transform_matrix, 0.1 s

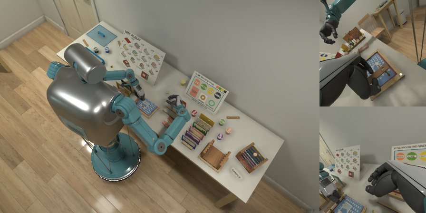R 382 -332 988, 0 82 -57, 100 0 0, 11, tips 15 34 124, 21 60 126, 4 60 125. L 353 -95 847, -6 1 -100, 17 99 0, 7, tips 18 -31 107, 18 -61 108, 6 -44 65. Base. Camera -405 -700 2438, 43 24 -87, 50 -86 1
right matrix: 0.001 1.000 -0.001 0.382 0.572 0.000 0.821 -0.332 0.821 -0.001 -0.572 0.988; gripper: 0.011; thumb: 0.015 0.034 0.124; index: 0.021 0.060 0.126; middle: 0.004 0.060 0.125
left matrix: -0.984 0.168 -0.060 0.353 0.167 0.986 0.013 -0.095 0.061 0.003 -0.998 0.847; gripper: 0.007; thumb: 0.018 -0.031 0.107; index: 0.018 -0.061 0.108; middle: 0.006 -0.044 0.065
base: 0.000 0.000 0.000

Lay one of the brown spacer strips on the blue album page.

right matrix: 0.001 1.000 -0.001 0.382 0.571 0.000 0.821 -0.332 0.821 -0.001 -0.571 0.988
left matrix: -0.983 0.176 -0.059 0.353 0.175 0.984 0.014 -0.095 0.061 0.003 -0.998 0.845; gripper: 0.003; thumb: 0.018 -0.032 0.105; index: 0.018 -0.057 0.105
